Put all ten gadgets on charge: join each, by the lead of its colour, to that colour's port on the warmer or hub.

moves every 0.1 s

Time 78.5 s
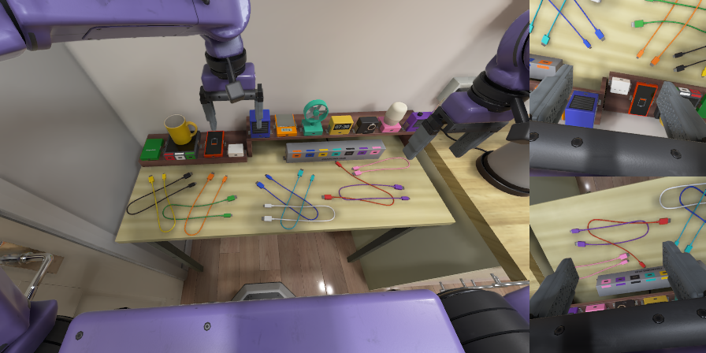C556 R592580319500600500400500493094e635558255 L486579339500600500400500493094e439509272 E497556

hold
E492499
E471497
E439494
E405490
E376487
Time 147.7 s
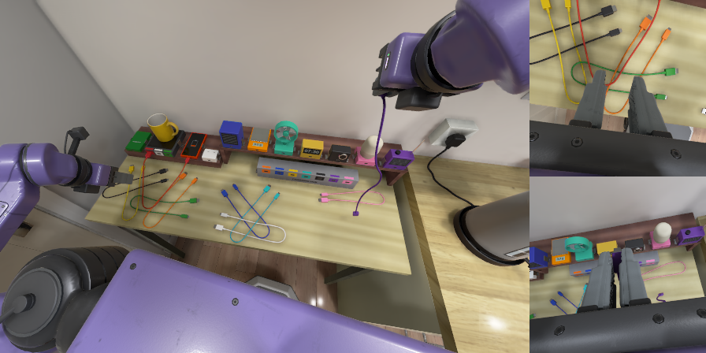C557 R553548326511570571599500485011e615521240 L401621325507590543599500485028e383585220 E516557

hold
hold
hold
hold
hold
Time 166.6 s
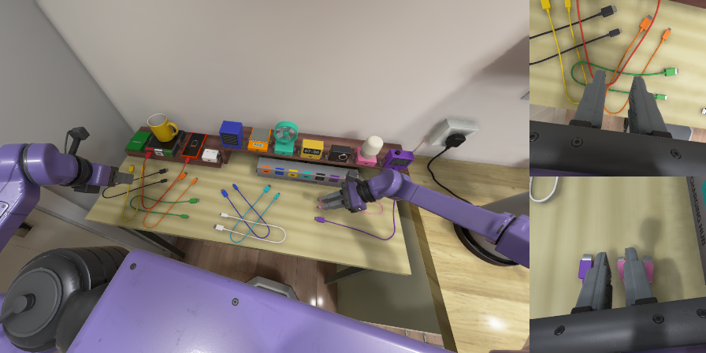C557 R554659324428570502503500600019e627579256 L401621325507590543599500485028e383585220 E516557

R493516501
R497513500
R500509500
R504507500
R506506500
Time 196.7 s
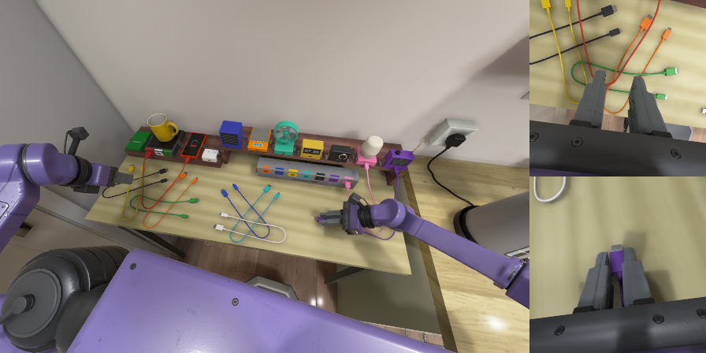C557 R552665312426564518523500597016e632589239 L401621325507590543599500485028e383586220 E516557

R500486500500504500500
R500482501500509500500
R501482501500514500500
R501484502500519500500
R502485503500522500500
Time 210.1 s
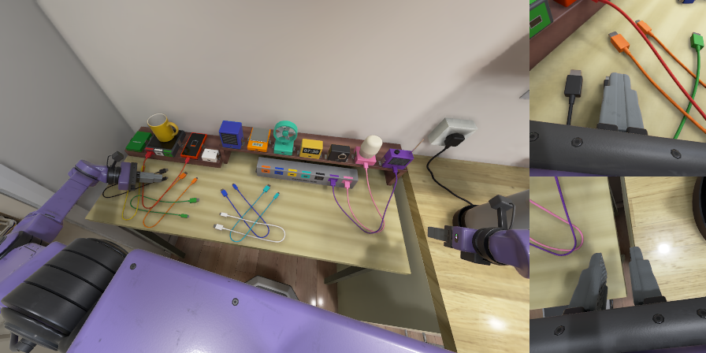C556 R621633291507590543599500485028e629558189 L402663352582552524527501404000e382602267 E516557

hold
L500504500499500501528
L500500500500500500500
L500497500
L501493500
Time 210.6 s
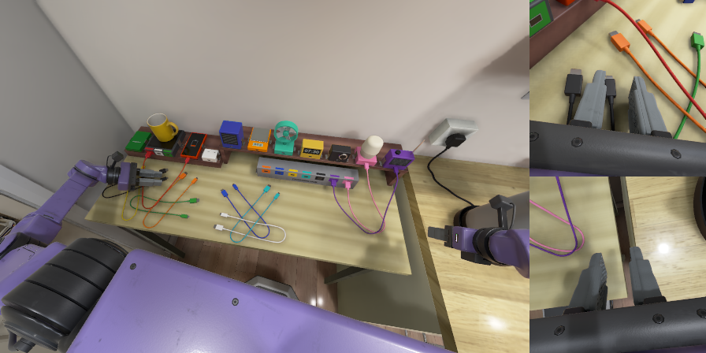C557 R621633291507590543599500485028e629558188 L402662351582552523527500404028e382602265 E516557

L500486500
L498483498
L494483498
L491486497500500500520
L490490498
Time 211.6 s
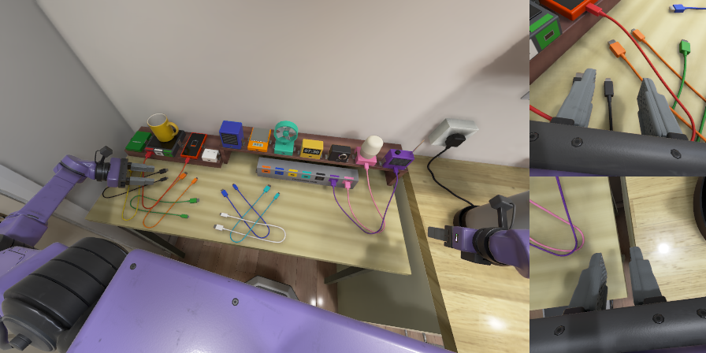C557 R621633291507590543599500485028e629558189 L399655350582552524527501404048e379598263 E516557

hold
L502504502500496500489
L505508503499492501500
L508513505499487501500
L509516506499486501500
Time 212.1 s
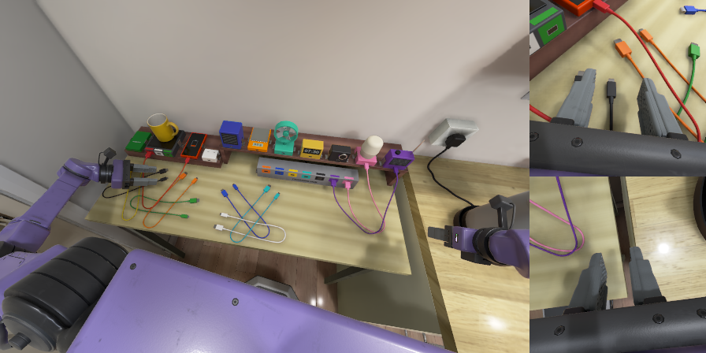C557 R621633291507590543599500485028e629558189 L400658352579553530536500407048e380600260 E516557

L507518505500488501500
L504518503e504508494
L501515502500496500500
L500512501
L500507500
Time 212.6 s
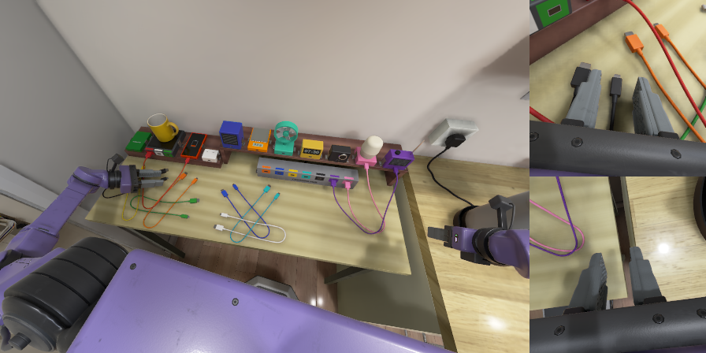C557 R621633291507590543599500485028e629558189 L402664353576553537544500410037e382604257 E516557

L500505500
hold
L500501500
hold
hold
L500501500500500500463
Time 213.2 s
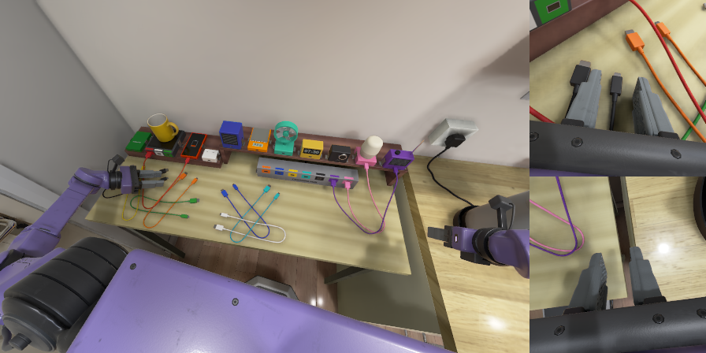C557 R621633291507590543599500485028e629558189 L402664353576553537544500410037e382604258 E516557

hold
hold
hold
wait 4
L500492500
L500482500
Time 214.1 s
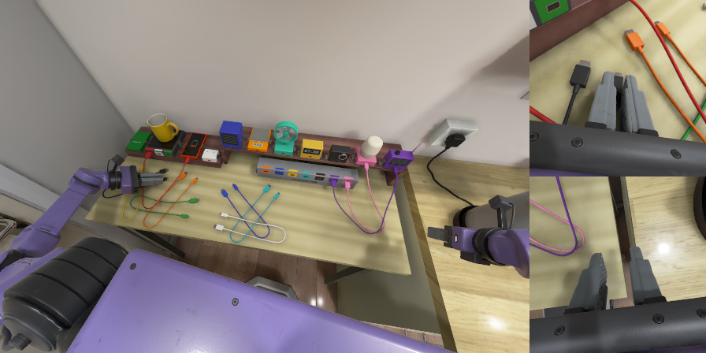C557 R621633291507590543599500485028e629558189 L402664353576553538544500410011e382604258 E516557

L500465501500496500500
L499453501500492500500
L499441501500487499500
L498434502501483498500
L497430503501481498500
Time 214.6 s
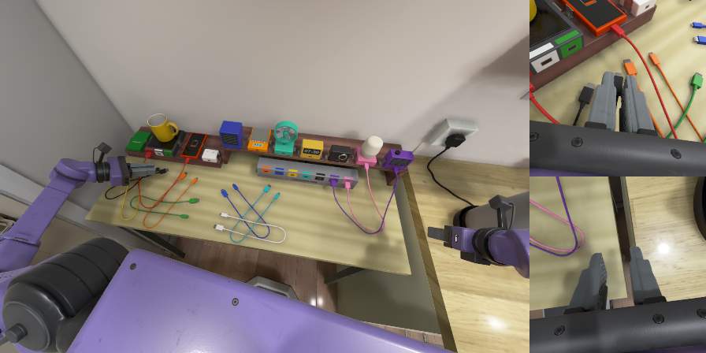C557 R621633291507590543599500485028e629558189 L401646353571553546555500416011e380600247 E516557

L497429503502480498500
L497428503502480498500
L497428503502480498500
L497428503502481498500
L497429503502482499500
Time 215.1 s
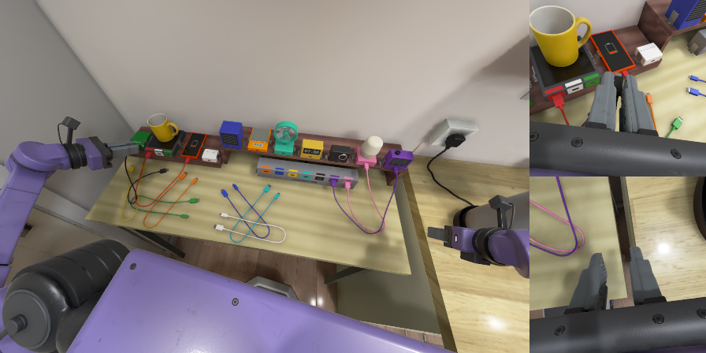C557 R621633291507590543599500485028e629558189 L400616355556550566576500435011e381598236 E516557

L496429503501483499500
L496429503501483499500
L497429503501484499500
L497429503502484499500
L497429503502484499500e491482511
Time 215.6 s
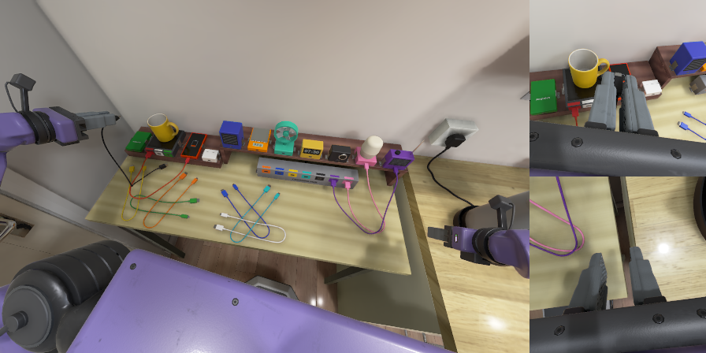C557 R621633291507590543599500485028e629558189 L398588356540549578589500455011e379593235 E516557

L497429503502484499500e490479515
L496429503502484499500
L496430503502484499500
L497438503502486499500
L498448502501488499500
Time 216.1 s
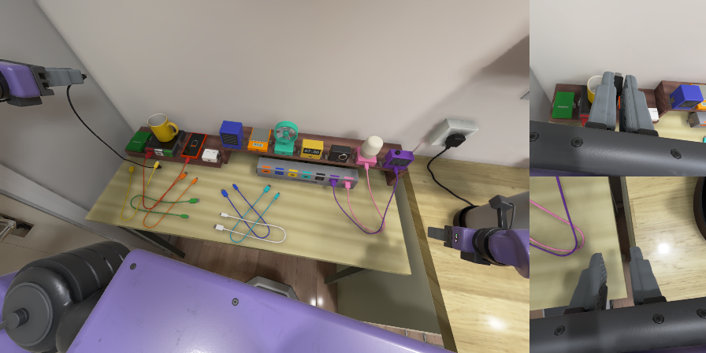C557 R621633291507590543599500485028e629558189 L397559357522546586597500475011e375584243 E516557

L498461502501491500500
L498472501501494500500
L499483501501496500500
hold
L500496500
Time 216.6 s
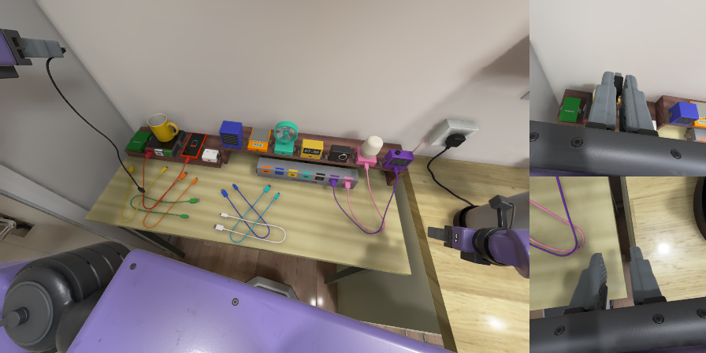C557 R621633291507590543599500485028e629558189 L396548357514545588599500484011e374580249 E516557

hold
L500499500
hold
hold
hold
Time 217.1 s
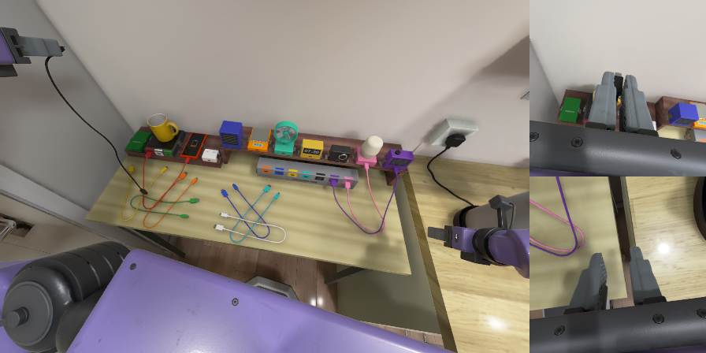C557 R621633291507590543599500485028e629558189 L396547357514545588599500485011e374580249 E516557

hold
hold
hold
hold
hold
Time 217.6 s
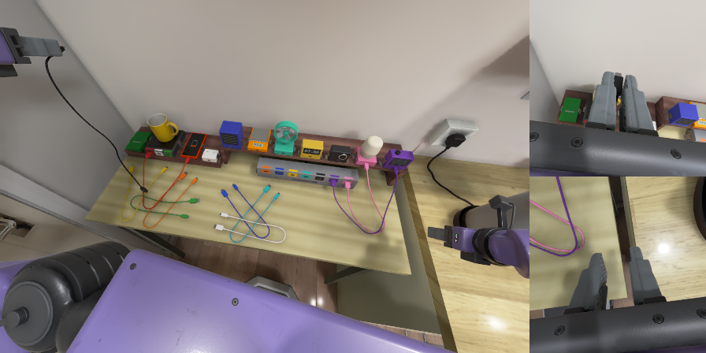C557 R621633291507590543599500485028e629558189 L396547357514545588599500484011e374580249 E516557

hold
hold
hold
hold
hold
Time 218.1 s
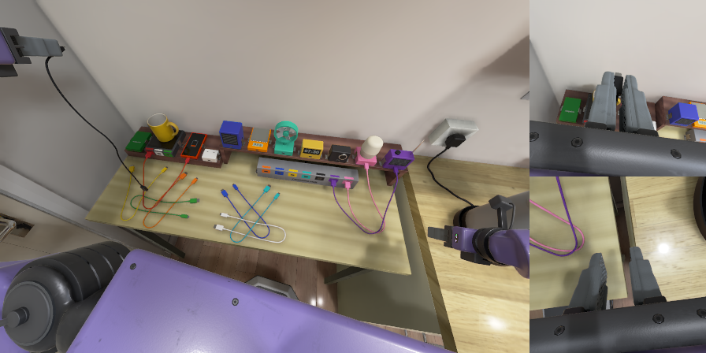C557 R621633291507590543599500485028e629558189 L396547357514545588599500484011e374580249 E516557

hold
hold
hold
hold
hold
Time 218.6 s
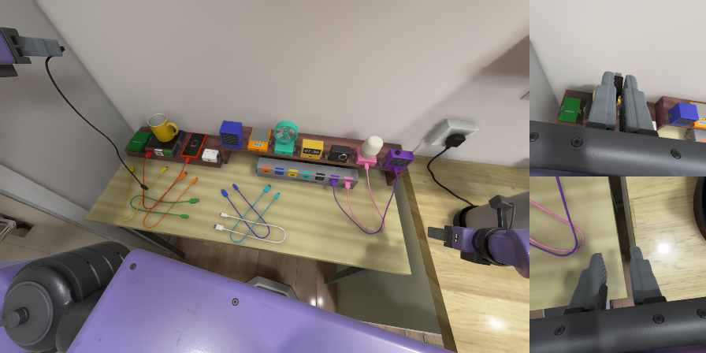C557 R621633291507590543599500485028e629558189 L396547357514545588599500484011e374580249 E516557

hold
hold
hold
hold
hold
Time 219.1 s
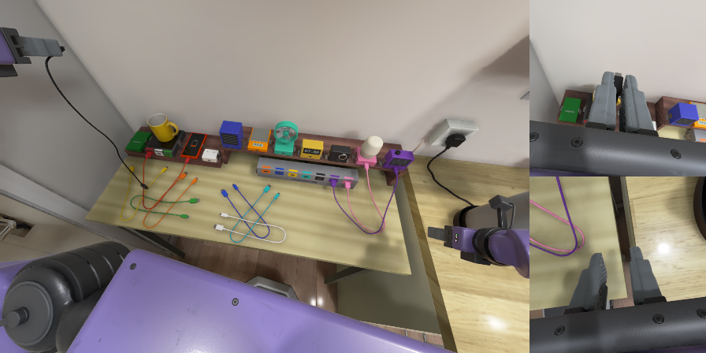C557 R621633291507590543599500485028e629558189 L396547357514545588599500484011e374580249 E516557

hold
hold
hold
hold
hold
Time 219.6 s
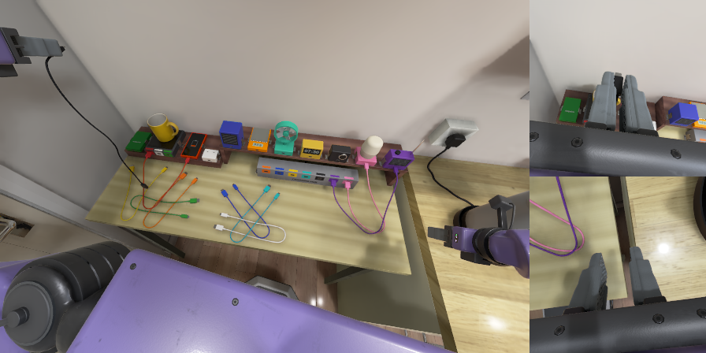C557 R621633291507590543599500485028e629558189 L396547357514545588599500484011e374580249 E516557

hold
hold
hold
hold
hold
hold
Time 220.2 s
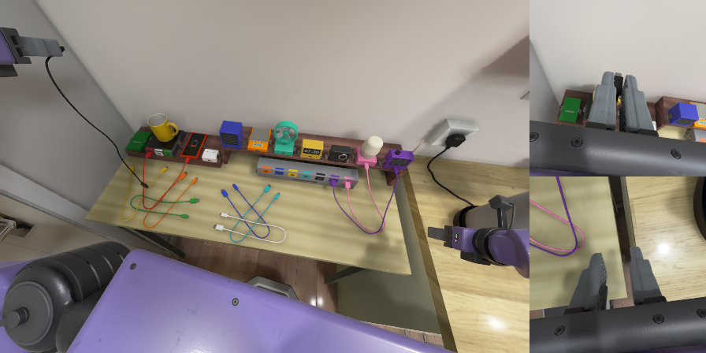C557 R621633291507590543599500485028e629558189 L396547357514545588599500484011e374580249 E516557

L502500500
L509500498498500500500
L519500496497500501500
L534501493494500501500
L547502491492500502500
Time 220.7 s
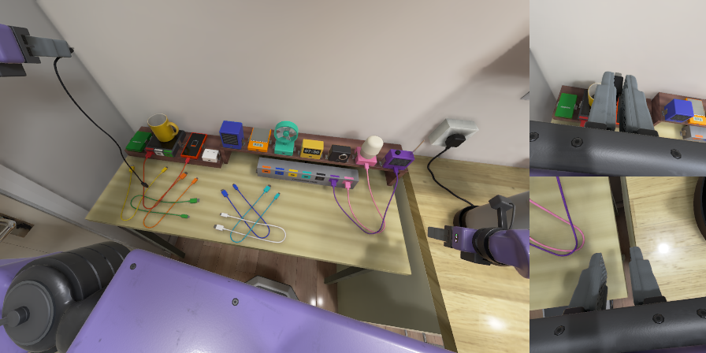C557 R621633291507590543599500485028e629558189 L403547356514549586599500485011e374578251 E516557

L558502488490500502500
L565502487489500502500
L569502486488500502500
L571502486488500502500
L571502486488500502500
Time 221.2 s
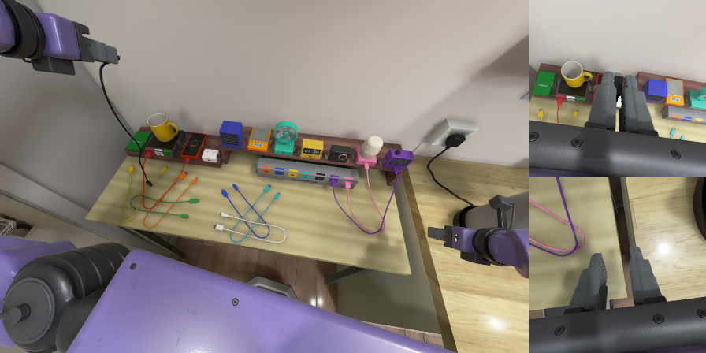C557 R621633291507590543599500485028e629558189 L430548351512562578599500485011e374570265 E516557

L571503486488500502500
L571503485488500502500
L571502485488501501500e533470562
L571502485488501501500
L571502485488501501500
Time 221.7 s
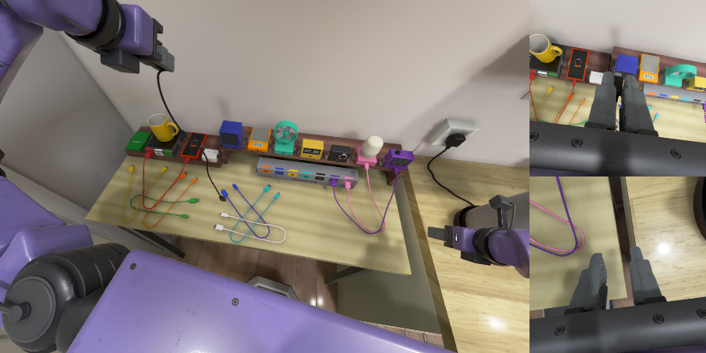C557 R621633291507590543599500485028e629558189 L459549345510575566599500485011e384557290 E516557

L571503485489500502500
L571503485489500502500
L572503485489500502500
L571502485488500502500
L571503485488500502500
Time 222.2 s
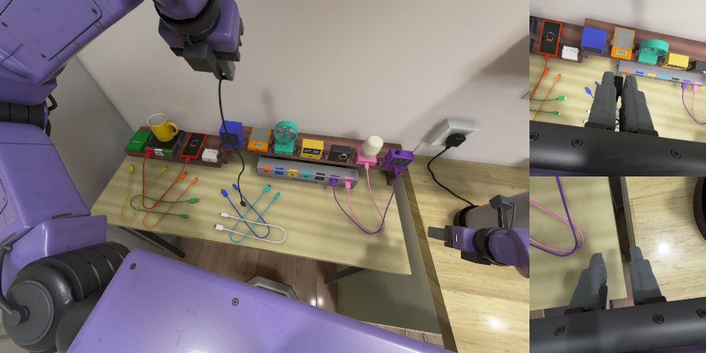C557 R621633291507590543599500485028e629558189 L488550340508585553599500485011e406544308 E516557

L571504485489501501500e567482526
L570510485491501501500e566490523
L567517486493501500500
L561529488498500500500
L554540489503500499500
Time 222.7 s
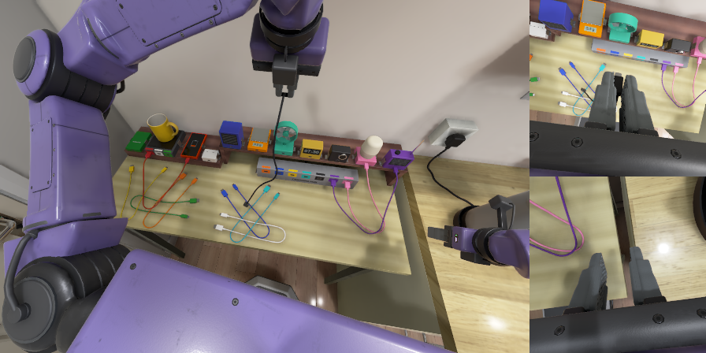C557 R621633291507590543599500485028e629558189 L515557334506590544599501485011e432539317 E516557

L546550491508500498500
L540556492511501497500
L536560493512501497500
L535561493513501497500
L535561493513501497500
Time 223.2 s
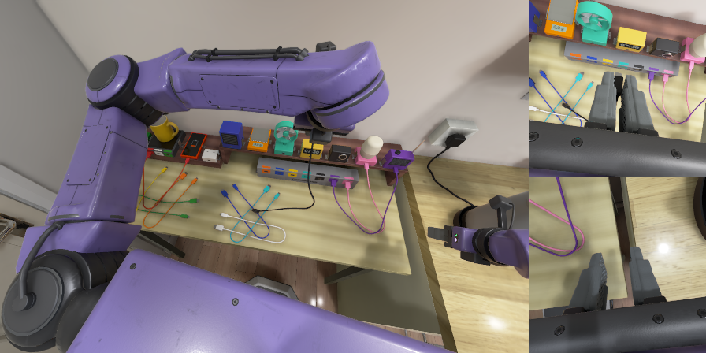C557 R621633291507590543599500485028e629558189 L531580331508582557599500485011e446549323 E516557

L535561493513501497500
L535561493513501497500e535531502
L535560495513500498500
L535560498513500498500
L535560501512500498500
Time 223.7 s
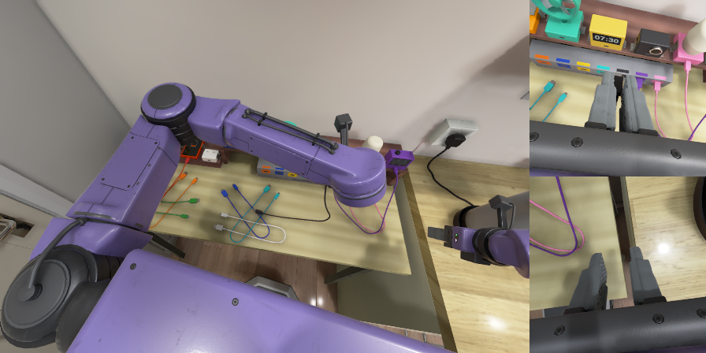C557 R621633291507590543599500485028e629558189 L546605329510570571599501485011e461561323 E516557

L535560506512501497500
L536559510512501497500
L536558516512501498500
L534555521512501498500
L528545527509500499500
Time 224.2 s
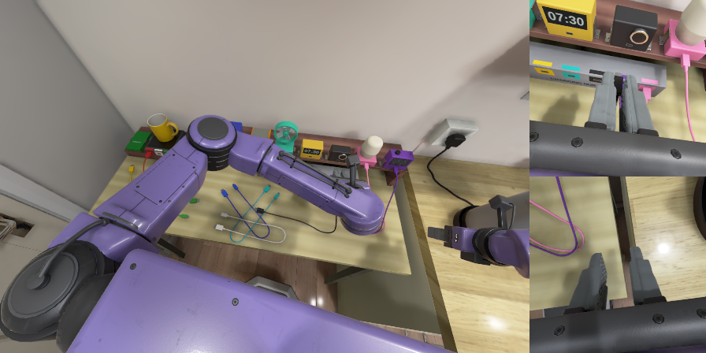C557 R621633291507590543599500485028e629558189 L561628335512557581599500485011e476575319 E516557

L521532530507500499500
L512519529
L506510525
L502504517
L501501511
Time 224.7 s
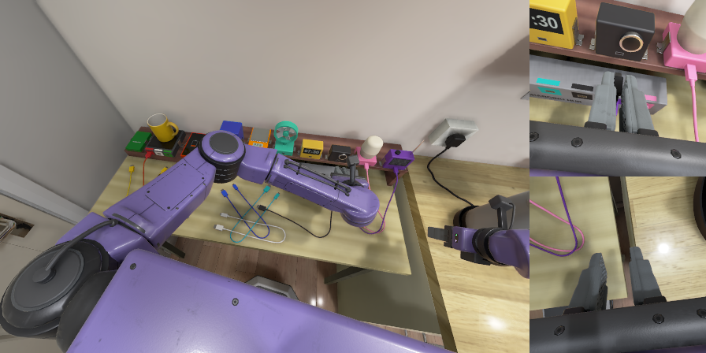C557 R621633291507590543599500485028e629558189 L565635344513553584599500485011e480582316 E516557

L500500505
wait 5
L499499501
hold
hold
hold
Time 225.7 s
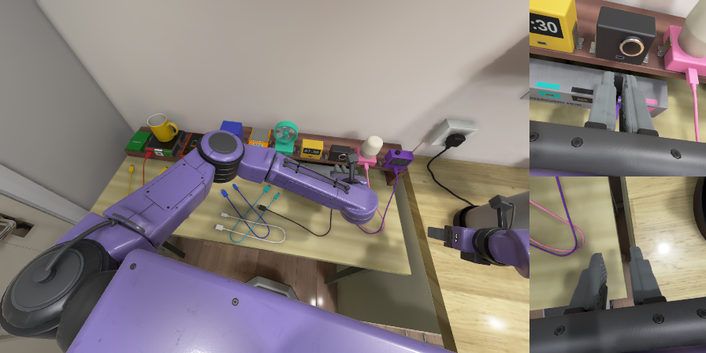C557 R621633291507590543599500485028e629558189 L565635345513553584599500485011e479583316 E516557

L500500503
L500500507
L501500510
L501500511
L501500510
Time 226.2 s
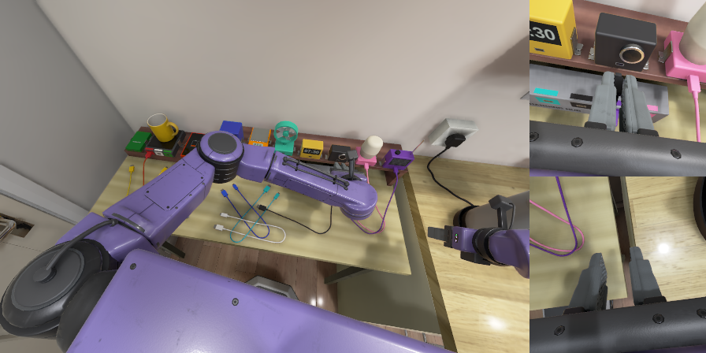C557 R621633291507590543599500485028e629558189 L565635348513553584599500485011e479583316 E516557

L501500508
L501500507
L501500506
L501500506
L500500507501500499500
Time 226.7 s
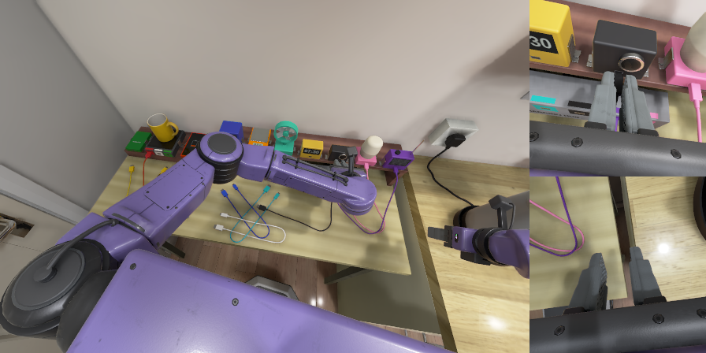C557 R621633291507590543599500485028e629558189 L566635351513553584599500485011e479584316 E516557

L501500510
L501500515502500499500
L502500518
L502500521503500500500
L502500520505500499500
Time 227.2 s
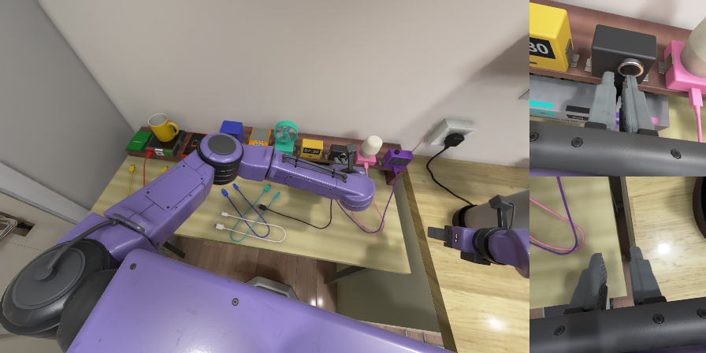C556 R621633292507590543599500485028e629558190 L567635354513553584599500485011e479585317 E516557

L502500519507500499500
L502500520507500498500
R501502505
hold
hold
L501500510500500500500
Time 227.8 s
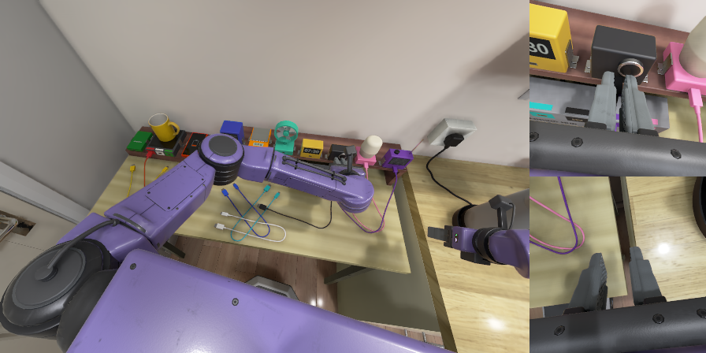C556 R621633292507590543599500485028e630558191 L567635355514550585599500484011e479585318 E516557

L499499502497500501500
L499499500
L499500500498500500517
hold
hold
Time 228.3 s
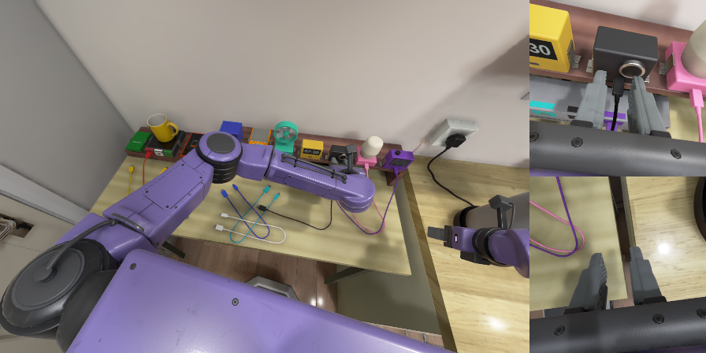C557 R621633291507590543599500485028e629558189 L566635353513553584599500484028e478584316 E516557

L501501500500500500500
L501499499
L500492496
L498485490500499500500
L495481478500494500500e509489498
